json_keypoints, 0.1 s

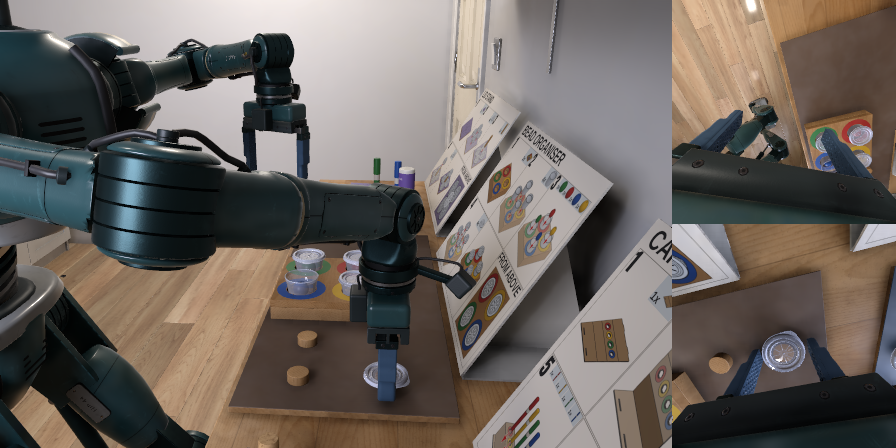R 515 -98 825, 0 0 -100, 0 -100 0, 63. L 312 326 977, 0 -1 -100, 87 -49 0, 110. Base. Camera 499 -728 1240, -7 94 -33, 100 7 0
{"right": {"points": [514.0, -98.2, 945.4, 514.7, -56.5, 825.5, 514.5, -139.2, 825.3]}, "left": {"points": [312.1, 326.9, 1096.9, 368.1, 293.7, 977.0, 255.1, 357.9, 976.8]}, "base": [0.0, 0.0, 0.000]}

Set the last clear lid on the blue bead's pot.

{"right": {"points": [514.1, -98.3, 945.7, 514.8, -63.7, 825.8, 514.6, -132.3, 825.6]}}
